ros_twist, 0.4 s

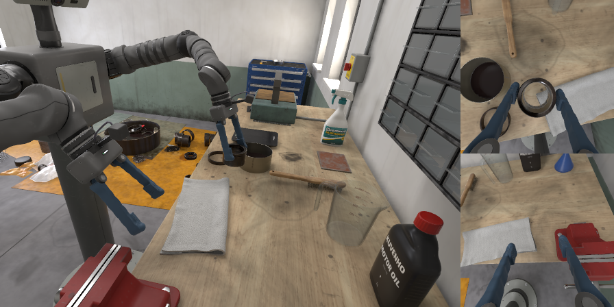R 540 -381 160, 61 8 -79, 13 -99 0, 96. L 660 -9 133, 36 -10 -93, -29 -96 0, 80. Camera 780 -753 520, -16 87 -47, 98 21 6

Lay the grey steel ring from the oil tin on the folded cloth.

right_twist: {linear: {x: 0.000, y: 0.000, z: 0.000}, angular: {x: 0.00, y: 0.00, z: 0.00}}
right_gripper: {position: 0.096}
left_twist: {linear: {x: -0.083, y: -0.205, z: -0.044}, angular: {x: -0.02, y: 0.00, z: -0.17}}
left_gripper: {position: 0.070}
